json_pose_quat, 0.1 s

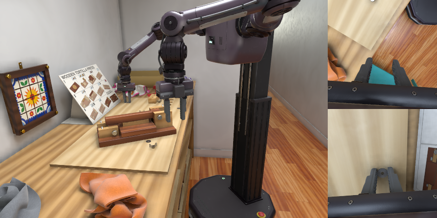R 502 -480 844, 0 -1 -100, 86 -50 0, 21. L 496 337 1009, 0 0 -100, -100 3 0, 40. Base. Camera 765 993 1279, -31 -89 -32, -94 34 -4
{"right": {"position": [0.502, -0.480, 0.844], "rotation": [0.003, 0.867, 0.499, -0.002], "gripper": 0.021}, "left": {"position": [0.496, 0.337, 1.009], "rotation": [0.000, 0.696, -0.718, 0.000], "gripper": 0.040}, "base": [0.000, 0.000, 0.000]}

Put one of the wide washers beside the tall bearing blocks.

{"right": {"position": [0.502, -0.480, 0.843], "gripper": 0.000}}
